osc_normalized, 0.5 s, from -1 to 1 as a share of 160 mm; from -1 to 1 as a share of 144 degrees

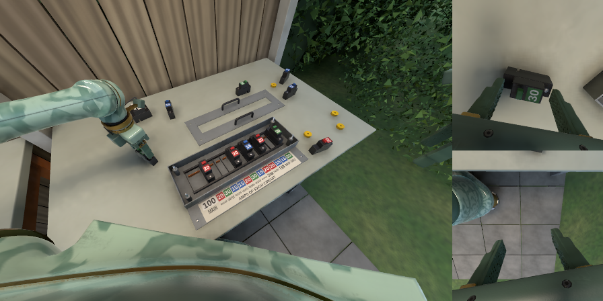R 391 -400 213, 0 0 -100, 80 -60 0, 66. L 381 341 61, -1 1 -100, -39 -92 -1, 66. Base. Head 9 56. Camera 141 11 490, 55 9 -83, 15 -99 0

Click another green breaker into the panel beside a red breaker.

[0.000, 0.000, 0.000, 0.000, 0.000, 0.000, -0.20, -0.002, 0.004, -0.062, 0.000, 0.000, 0.000, 0.43, 0.000, 0.000, 0.000, 0.000, 0.000]
